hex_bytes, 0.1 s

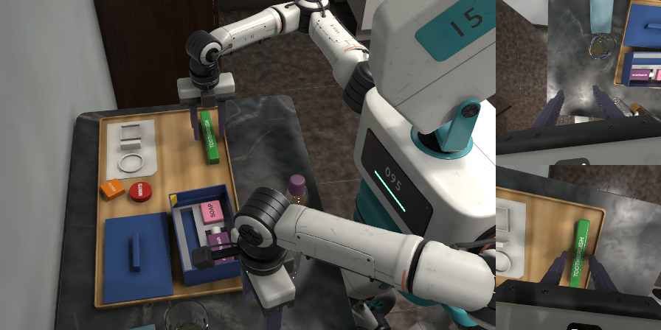R -97 1013 1038, 0 100 0, 98 0 19, 52. L 20 850 449, 0 100 0, -38 0 92, 70. Base. Camera 1047, 0 74 67, 100 0 0

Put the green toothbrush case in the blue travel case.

80080080080080080097E800800800800800800744800800800
